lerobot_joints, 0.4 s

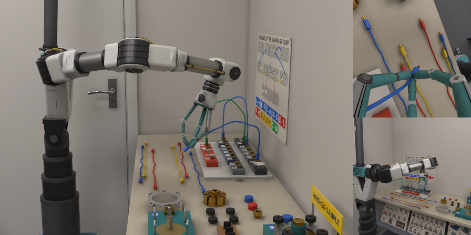R joints 110 43 -118 74 -72 100 79, 529 -298 127, -36 -13 -92, -59 80 12, 4, tips 0 -9 200, 7 5 198, -6 4 199. Torso joints 310. Base. Camera 350 -1933 583, 8 97 -21, 100 -8 0
{"j1.pos": 109.7, "j2.pos": 43.0, "j3.pos": -117.9, "j4.pos": 74.2, "j5.pos": -71.5, "j6.pos": 99.7, "j7.pos": 79.2, "grip.pos": 2, "thumb_x.pos": 0.0, "thumb_y.pos": -8.8, "thumb_z.pos": 199.6, "index_x.pos": 7.4, "index_y.pos": 4.9, "index_z.pos": 198.3, "middle_x.pos": -6.0, "middle_y.pos": 3.6, "middle_z.pos": 198.5, "t1.pos": 309.7, "forward.pos": 0.0, "left.pos": 0.0, "turn_left.pos": 0.0}

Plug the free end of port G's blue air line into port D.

{"j1.pos": 115.0, "j2.pos": 40.3, "j3.pos": -112.2, "j4.pos": 79.5, "j5.pos": -74.4, "j6.pos": 90.6, "j7.pos": 93.2, "grip.pos": 0, "thumb_x.pos": 0.0, "thumb_y.pos": -1.4, "thumb_z.pos": 196.9, "index_x.pos": 1.4, "index_y.pos": 0.9, "index_z.pos": 195.9, "middle_x.pos": 1.6, "middle_y.pos": -0.9, "middle_z.pos": 195.8, "t1.pos": 309.7, "forward.pos": 0.0, "left.pos": 0.0, "turn_left.pos": 0.0}
